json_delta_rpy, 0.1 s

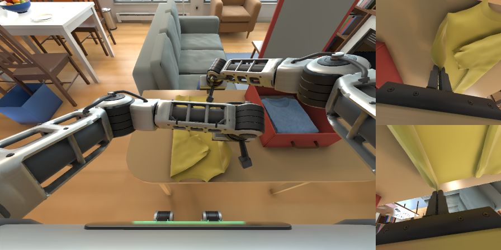R 649 -107 59, 49 -1 -87, 0 100 0, 2. L 357 -130 91, 34 -2 -94, 5 100 0, 4. Base. Head 0 54. Camera 113 0 515, 58 0 -81, 0 -100 0

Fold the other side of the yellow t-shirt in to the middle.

{"right": {"position": {"x": -0.2, "y": 6.5, "z": -0.2}, "grip": 0.01}, "left": {"position": {"x": -0.1, "y": 9.5, "z": 0.5}, "rotation": {"roll": 0.2, "pitch": 0.0, "yaw": 0.8}, "grip": 0.01}}
